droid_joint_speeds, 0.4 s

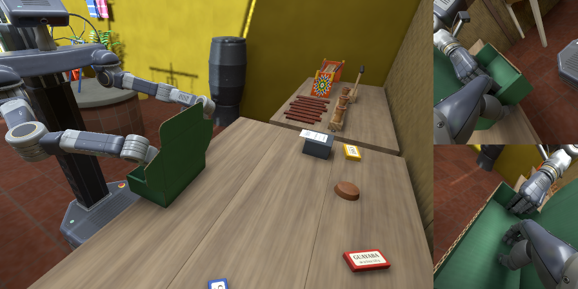R joints 10 82 -81 32 113 -73 -71, 634 -38 798, 0 0 -100, 7 100 0, 28, tips 14 26 124, 21 70 125, 4 68 125, -12 69 121, -27 72 109. L joints 15 78 -66 32 100 -89 -84, 611 105 805, 0 0 -100, 15 99 0, 4, tips 18 -34 125, 23 -55 127, 5 -52 119, -9 -49 113, -23 -45 103. Torso joints 436. Base. Camera 1078 -470 1334, -41 74 -53, 87 49 1

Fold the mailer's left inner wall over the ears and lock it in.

[0.00, 0.00, 0.00, 0.01, 0.00, 0.00, 0.00, 0.71, 0.000, 0.000, 0.000, 0.000, 0.000, 0.000, 0.000, 0.000, 0.000, 0.000, 0.000, 0.000, 0.000, 0.000, 0.000, 0.00, 0.00, 0.00, 0.01, 0.00, 0.00, 0.00, 0.98, 0.000, 0.054, 0.020, 0.002, -0.010, 0.002, 0.000, -0.012, 0.007, 0.005, -0.021, 0.011, -0.008, -0.015, 0.011, 0.000, 0.000, 0.000, 0.000]
